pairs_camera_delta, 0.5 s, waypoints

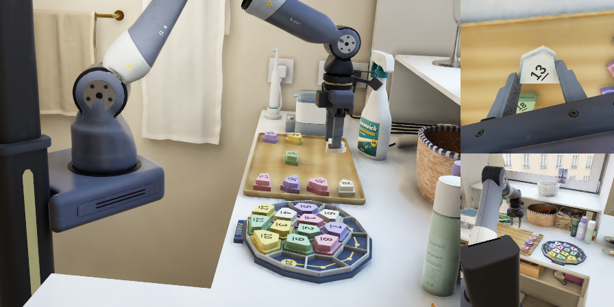R 240 -33 1279, -3 95 30, 10 30 -95, 47. Base. Camera 414, 4 -96 -29

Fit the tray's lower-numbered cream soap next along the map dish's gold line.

position x=-95 y=+45 z=-174 rotation rx=-1.4 ry=+29.1 rz=+8.8 grip=-5
